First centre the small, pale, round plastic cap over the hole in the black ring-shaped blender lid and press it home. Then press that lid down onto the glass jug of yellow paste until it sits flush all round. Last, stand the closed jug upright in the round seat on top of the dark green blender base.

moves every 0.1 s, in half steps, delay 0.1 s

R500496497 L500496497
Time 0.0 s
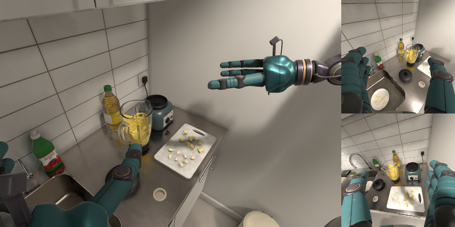C538 R554577407412531535543524587202t500381732i537616735m500616735r463616735e653441368 L456573303474525593597506525202t500620732i537383734m500383734r463383734e490445187

Ri500504499r500504499
Ri500517493r500517493
Ri500528487r500528487 L503498497
Ri500537478r500537478
Ri500527482r500527482
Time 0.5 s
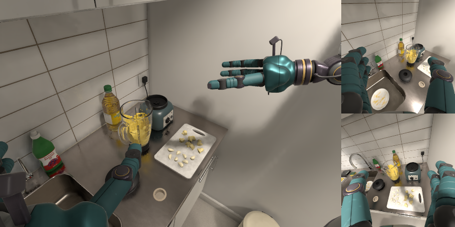C538 R554577407412531535543524587202t500381732i537644722m500616735r463644722e653441368 L456573303474526593597506525202t500620732i537383734m500383734r463383734e490445187

Ri500519485r500519485
Ri500510491r500510491
Ri500506495r500506495
Rt500501500
R498504491497498500500t500506500m500494500 L501496494
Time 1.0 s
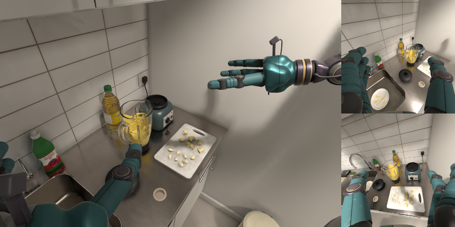C538 R554577407412531535543524587202t500381732i537665706m500616735r463665706e653441368 L456573303474526593597506525202t500620732i537383734m500383734r463383734e490445187

R495514481492492496500t500512500m500489500 L498496491
R489528468485488492500t500511500m500489500 L496496483
R484540459480484488500t500510499m500489499 L494498477
R478548448476480486500t500507499m500489499 L492498468
R474552444473478483500t500506500m500489500 L488498463
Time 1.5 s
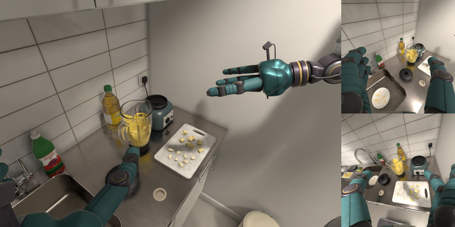C538 R549587397411542518534535587172t500397732i537664706m500597734r463664706e652442370 L454573298474526593597506525202t500620732i537383734m500383734r463383734e491445185

R474554441472476482500t500506500m500488500 L487496456
R477552438473476480500t500507500m500487500 L486498452
R483552436475476476500t500508500m500488500 L483498449
R486552436477476475500t500508500m500488500 L482498447
R485554435480474475500t500508499m500487500 L481496446
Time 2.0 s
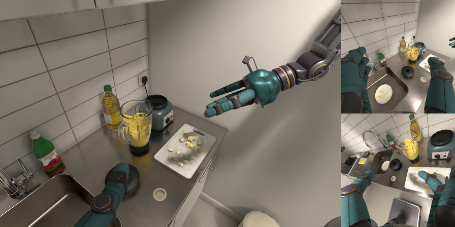C538 R544602381418556488523551583144t500407732i537664706m500579734r463664706e645446376 L450573286474526593597506525202t500620732i537383734m500383734r463383734e494444180

R486556433481474474500t500509499m500488500 L481498443
R488554435483474473500t500509500m500495500 L482496447
R489554434484474472500t500510500m500496500 L483498449
R491556432489474471500t500510500m500498500 L484498453
R491560432493474470500t500511500 L484498456
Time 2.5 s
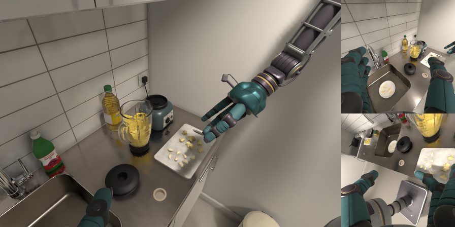C538 R541617363437568463518559579121t500420732i537664706m500569734r463664706e631452383 L445573274474526593597506525202t500620732i537383734m500383734r463383734e496444175

R491562432496474467500t500499500 L486498462
R489564436500474466500t500505500i500496504m500487499r500496504 L490498466
R484568437507476465500t500501500i500499500m500499500r500499500 L492496475
R479572440516478466500t500505500m500502500e365516482 L496496483
R470572442523482468500t500505500i500501499r500501499e366516473 L500496490
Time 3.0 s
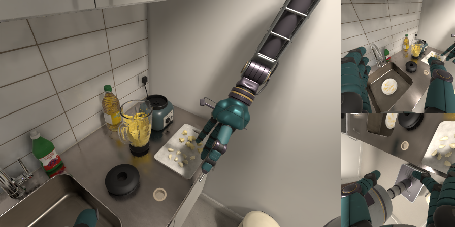C538 R538636348466583455517553583114t500425732i537658712m500567734r463658712e604457385 L442573267474525593597506525202t500620732i537383734m500383734r463383734e497444173

R461572449529488473500i500506494r500506494e362516462
R451568457535496479500i500506494r500506494e372518458
R444560464540506485500i500506494r500506494
R440548472540514492500 L503496500
R442538478537520498500i500506494r500506494
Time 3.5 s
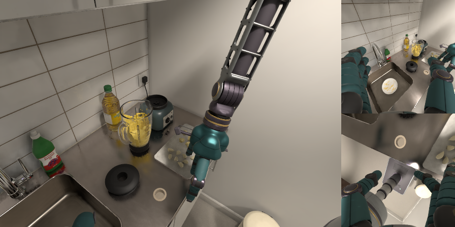C538 R526652341479595477525527593112t500428732i537659711m500568734r463659711e575463377 L442573267474525593597506525202t500620732i537383734m500383734r463383734e497444173

R446528482534524503500i500506494r500506494e447552502
R450522487531526506500i500506494r500506494e452560508
R451514488528528508500i500506494r500506494e454564510
R455512490525530511500e451564507
R461508491521532513500
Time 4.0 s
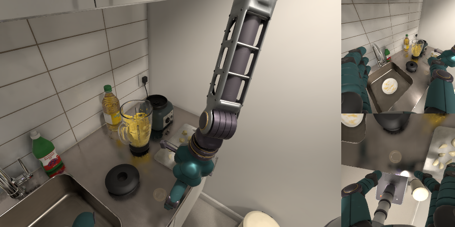C538 R512658339476597508546504589112t500428732i537658712m500568734r463658712e561476376 L442573267474525593597506525202t500620732i537383734m500383734r463383734e497444173

R465506490519534513500i500506494r500506494
R471504490517534512500
R475502492517534512500i500507494
R479502494515534511500i500507494r500507494
R482500494515534511500r500507494
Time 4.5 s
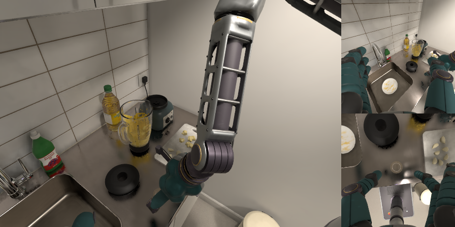C538 R503659337473592530570498571112t500428732i537661709m500568734r463658712e547488371 L442573267474525593597506525202t500620732i537383734m500383734r463383734e497444173

R488500495513532510500
R491498492512526508500
R493498495508520506500
R497498497507516505500
R500498500504510502500
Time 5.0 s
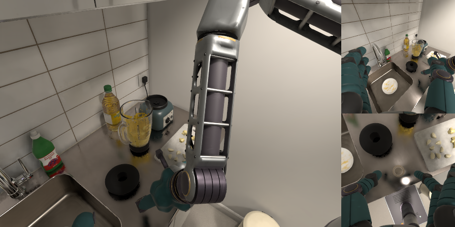C538 R500660336476587544585497552112t500428732i537664707m500568734r463664707e538495364 L442573267474525593597506525202t500620732i537383734m500383734r463383734e497444173

hold
hold
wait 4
R504496502 L506496501
L507494502
R504494502
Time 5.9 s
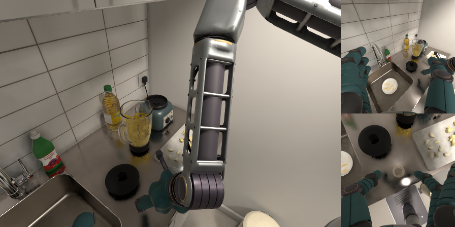C538 R500660337477587544585496552112t500428732i537664707m500568734r463664707e537495363 L442573267474525593597506525202t500620732i537383734m500383734r463383734e497444173

hold
hold
R503498500
Rt500502500m500498500
R503508503t500507500m500492500
R502522509t500512500m500488500
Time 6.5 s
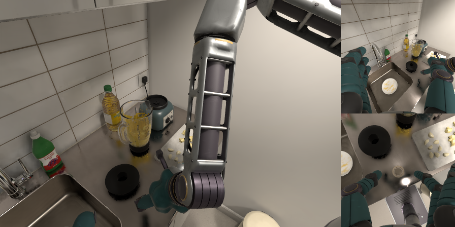C538 R500660337477587544585496552108t500430732i537664707m500566734r463664707e537496363 L442573267474525593597506525202t500620732i537383734m500383734r463383734e497444173

R500536513t500512500m500488500
R500544513500500503500t500512500m500488500e495548512
R500544510t500512500m500488500e495550512
R504540507t500501500m500499500
R501528504t500504499i500498502m500495499r500498502
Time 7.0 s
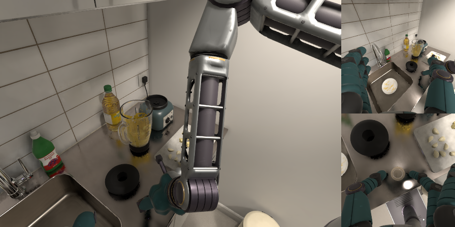C538 R500671340476586544586497552077t500445732i537664707m500550734r463664707e536506365 L442573267474525593597506525202t500620732i537383734m500383734r463383734e497443173

R503522503t500503500i500500499m500497500r500500499
R503512500t500505500i500500499r500500499
Rt500504501
Rt500502500i500501500m500497500r500501500
Ri500501500m500500501r500501500
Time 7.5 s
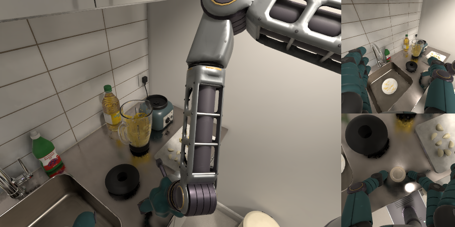C538 R499674340476586544586497552069t500450732i537664706m500546734r463664706e535509365 L442573267474525593597506525202t500620732i537383734m500383734r463383734e497444173

Rt500501500
Rt500501500m500501500
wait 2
Rt500504500m500495500
R503498500t500510500m500489500
R503498500499502498500t500501500m500498500
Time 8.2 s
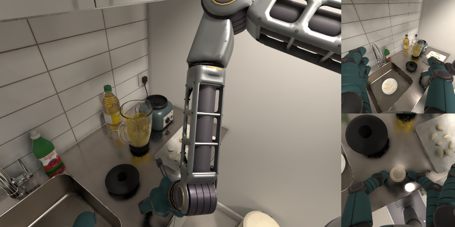C538 R499674340476586544585497552060t500454732i537664707m500542735r463664707e535509365 L442573267474525593597506525202t500620732i537383734m500383734r463383734e497444173

Rt500505499i500497502m500494499r500497502
R501498502500500500500t500503500i500500499m500497500r500500499
R504498502t500505500i500501499r500501499
Rt500504500m500497500
Rt500501500
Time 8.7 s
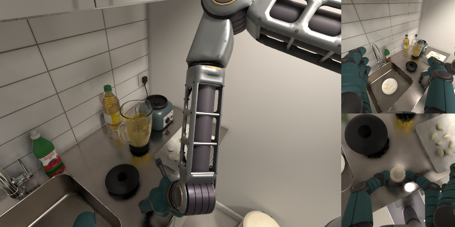C538 R500674340477587544586497552051t500459732i537665706m500537735r463665706e535509365 L442573267474525593597506525202t500620732i537383734m500383734r463383734e497444173

Rt500503499i500493506m500493498r500493506
Rt500506498i500490508m500488496r500490508
Ri500490508r500490508
Rt500508498i500490508m500488497r500490508
Ri500490507m500489498r500490507
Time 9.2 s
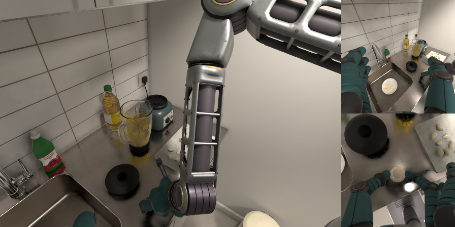C538 R500674340477587544586497552048t500459732i537653715m500535733r463653715e535509365 L442573267474525593597506525202t500620732i537383734m500383734r463383734e497444173

R503484500i500489507r500489507
R503464500i500489507r500489507
R494438502i500489507r500489507
R484420508500498500500i500489506r500489506
R457424517502494499500i500489506r500489506
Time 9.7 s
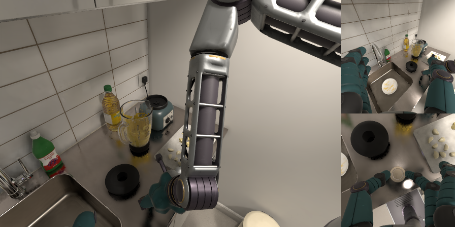C538 R498664340476586544585497552048t500459732i537636726m500535734r463636727e538499365 L442573267474525593597506525202t500620732i537383734m500383734r463383734e497444173

R431448529500492497500i500490505r500490505e517452499
R409476537499490498500i500491504r500491504
R400492542500490500500
R403498539501488502500
R410500536500488503500
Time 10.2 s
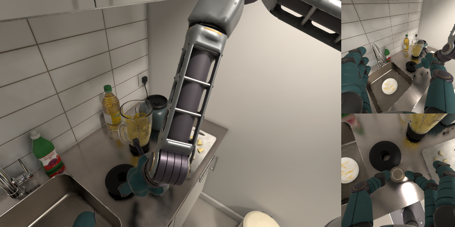C538 R474659350474587542580495560048t500459732i537624732m500535734r463624732e539492364 L442573267474525593597506525202t500620732i537383734m500383734r463383734e497444173

R423498533500488503500
R435496528498490504500e499516506
R450496521498492504500e499516506
R463498515500494503500e497514503
R476496509e496512501 L504494502
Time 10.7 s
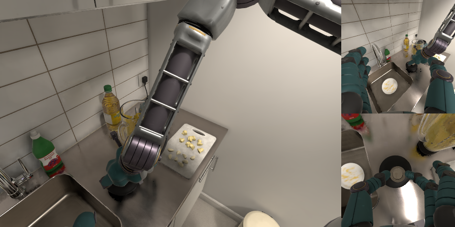C538 R459659356471587539576496565048t500459732i537624732m500535734r463624732e538494364 L442573267474525593597506525202t500620732i537383734m500383734r463383734e497444173

Re497512503
hold
hold
R504498499500500503500
R503498500
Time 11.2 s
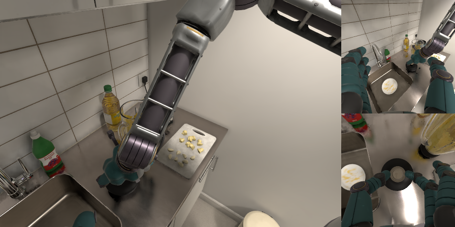C538 R459659356470587540576496565048t500459732i537624732m500535734r463624732e538495364 L442573267474525593597506525202t500620732i537383734m500383734r463383734e497443173

hold
hold
hold
R503504500
R504514499
R504518499
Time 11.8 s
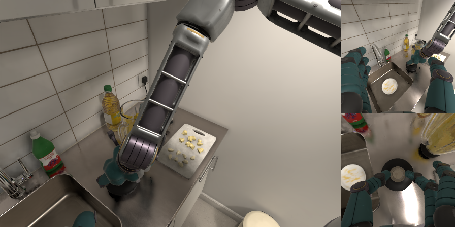C538 R459660356470587539576497565048t500459732i537624732m500535734r463624732e538496364 L442573267474525593597506525202t500620732i537383734m500383734r463383734e497443173

R503514500
R503510500
R504508499
R504504499
R503502500
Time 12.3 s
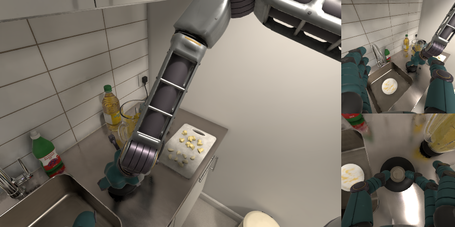C538 R459664355470587540576497565048t500459732i537624732m500535734r463624732e537499364 L442573267474525593597506525202t500620732i537383734m500383734r463383734e497443173

hold
hold
R504500502t500503499m500494498
Rt500499500m500499500
Rm500501500
R503496500t500498500m500501500
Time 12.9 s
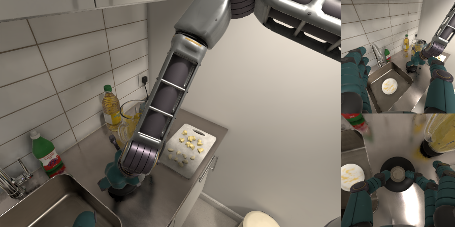C538 R459664355469587539576497565051t500459731i537624732m500538735r463624732e537499364 L442573267474525593597506525202t500620732i537383734m500383734r463383734e497443173

R503490500t500497500m500502499
R503484500t500496500m500502499
R503480500m500502500
R503480500t500499500i500515493m500503500r500515493
R503486500i500526485r500526485
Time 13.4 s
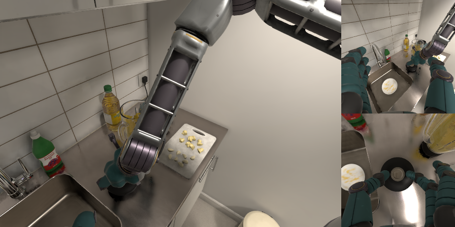C538 R459661355469587539576497565057t500455731i537632729m500540734r463632729e538497364 L442573267474525593597506525202t500620732i537383734m500383734r463383734e497443173

Ri500526485m500502500r500526485
Ri500523484r500523484
Ri500515489r500515489
Ri500510492r500510492
Ri500506495r500506495
